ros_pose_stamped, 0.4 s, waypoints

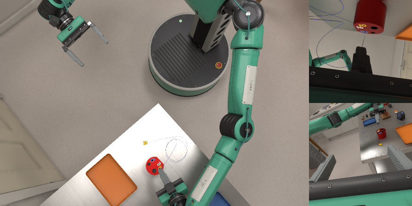R 594 4 1158, -11 95 -28, 98 6 -18, 110. L 659 497 963, -12 -84 -53, 99 -13 -2, 0. Camera 651 441 2121, -12 -16 -98, -79 61 0
right_pose: {position: {x: 0.5940, y: 0.0039, z: 1.1578}, orientation: {x: -0.587, y: -0.544, z: -0.353, w: 0.484}}
right_gripper: {position: 0.1100}
left_pose: {position: {x: 0.6594, y: 0.4968, z: 0.9625}, orientation: {x: 0.655, y: 0.579, z: -0.369, w: 0.314}}
left_gripper: {position: 0.0000}

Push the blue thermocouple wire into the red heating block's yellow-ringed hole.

right_pose: {position: {x: 0.5927, y: 0.0033, z: 1.1589}, orientation: {x: -0.587, y: -0.545, z: -0.353, w: 0.484}}
left_pose: {position: {x: 0.6581, y: 0.4965, z: 0.9626}, orientation: {x: 0.656, y: 0.580, z: -0.369, w: 0.314}}
